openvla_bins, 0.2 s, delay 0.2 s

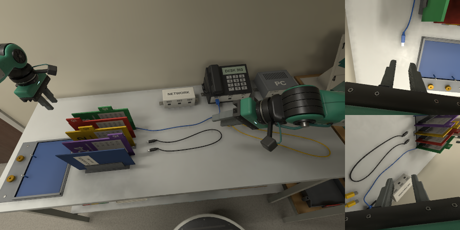R 150 17 530, -67 19 72, -73 -36 -58, 36. L -468 -44 655, 5 59 81, 1 81 -59, 26. Base. Camera 643, -5 -59 -80

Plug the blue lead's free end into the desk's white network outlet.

128 128 128 128 128 128 83 130 145 152 128 128 128 60 128 128 128
